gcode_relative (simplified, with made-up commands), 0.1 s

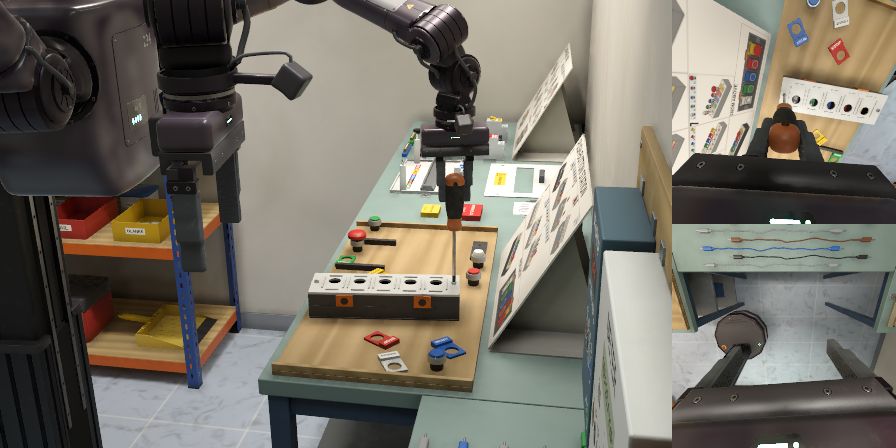R 380 -483 427, 0 0 -100, 0 -100 0, 110. L 593 206 232, 1 0 -100, -100 -10 -1, 31. Base. Camera 612 -1199 711, -15 92 -35, 99 14 -4

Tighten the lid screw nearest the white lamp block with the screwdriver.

T2 G91 G1 X0.0 Y0.0 Z0.0 A-0.1 B0.0 C-11.6 S21.7
